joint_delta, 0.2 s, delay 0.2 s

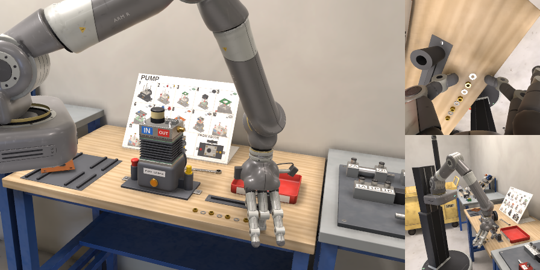R joints 21 56 15 98 -36 34 112, 606 -86 792, 0 -1 -100, -32 -95 1, 54, tips 0 -42 163, 30 124 157, 0 36 167, -30 123 158. Torso joints 821. Base. Camera 46 -879 1354, 42 85 -33, 90 -43 4

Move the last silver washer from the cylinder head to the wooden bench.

R524466524520492521428517t500500502i500500500m500518505r500501499 B500500500
